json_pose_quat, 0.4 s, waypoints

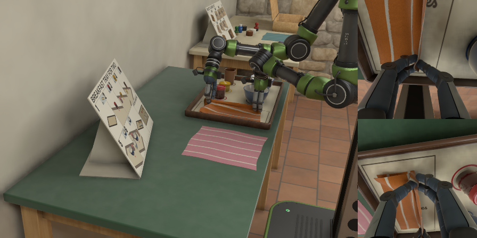R 565 -3 39, 0 0 -100, -4 -100 0, 0, tips 0 -8 146, 12 5 147, -12 4 147. L 346 6 39, -1 1 -100, -3 -100 -1, 0, tips 0 6 146, 12 -6 147, -12 -5 147. Base. Camera 176 1647 696, 28 -87 -41, -95 -32 4
{"right": {"position": [0.565, -0.003, 0.039], "rotation": [0.002, -1.000, 0.019, 0.002], "gripper": 0.000, "thumb": [0.000, -0.008, 0.146], "index": [0.012, 0.005, 0.147], "middle": [-0.012, 0.004, 0.147]}, "left": {"position": [0.346, 0.006, 0.039], "rotation": [0.004, -1.000, 0.017, 0.003], "gripper": 0.000, "thumb": [0.000, 0.006, 0.146], "index": [0.012, -0.006, 0.147], "middle": [-0.012, -0.005, 0.147]}, "base": [0.000, 0.000, 0.000]}

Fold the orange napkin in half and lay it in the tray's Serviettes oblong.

{"right": {"position": [0.565, -0.012, 0.030], "rotation": [0.001, -1.000, 0.019, 0.000], "thumb": [0.000, -0.012, 0.145], "index": [0.012, 0.011, 0.146], "middle": [-0.012, 0.010, 0.146]}, "left": {"position": [0.345, -0.003, 0.030], "rotation": [0.002, -1.000, 0.017, 0.002], "thumb": [0.000, 0.011, 0.145], "index": [0.012, -0.012, 0.146], "middle": [-0.012, -0.011, 0.146]}}
